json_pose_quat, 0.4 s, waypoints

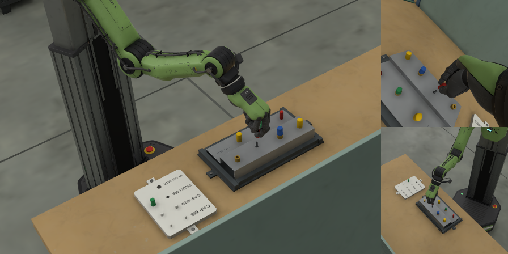R 648 -203 113, 0 0 -100, 99 -14 0, 1, tips 15 38 124, 24 55 125, 6 54 125, -11 43 55. Base. Camera 1246 -1347 1271, -44 61 -66, 85 52 -8
{"arm": {"position": [0.648, -0.203, 0.113], "rotation": [0.000, -0.754, -0.657, 0.000], "gripper": 0.001, "thumb": [0.015, 0.038, 0.124], "index": [0.024, 0.055, 0.125], "middle": [0.006, 0.054, 0.125], "ring": [-0.011, 0.043, 0.055]}, "base": [0.000, 0.000, 0.000]}

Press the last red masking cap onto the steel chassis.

{"arm": {"position": [0.644, -0.203, 0.095], "rotation": [0.000, -0.754, -0.657, 0.001], "gripper": 0.000, "thumb": [0.017, 0.053, 0.118], "index": [0.022, 0.047, 0.122], "middle": [0.005, 0.048, 0.121]}}
